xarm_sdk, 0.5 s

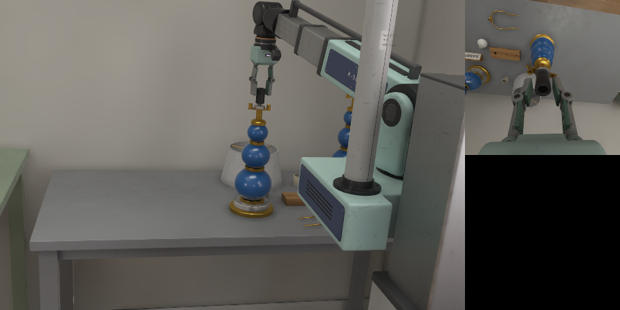R 681 186 1113, 0 1 -100, -17 99 1, 36. Base. Camera -983 609 1412, 94 -20 -29, -18 -98 7
arm.set_servo_cartesian([680.8, 186.2, 1113.0, 179.7, 0.3, -170.5])
arm.set_gripper_position(320)
base.move(0.0, 0.0, 0.0)

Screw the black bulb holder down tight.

arm.set_servo_cartesian([681.0, 186.1, 1112.8, 179.8, -0.1, -170.5])
arm.set_gripper_position(1)
base.move(0.0, 0.2, 0.0)
